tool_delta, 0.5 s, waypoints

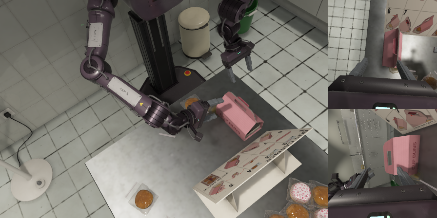R 63 934 559, 81 37 45, -31 93 -22, 79. L 179 926 713, 24 91 -34, -82 0 -57, 80. Base. Camera 1159, -13 84 52, 99 15 0

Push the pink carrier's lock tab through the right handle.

done
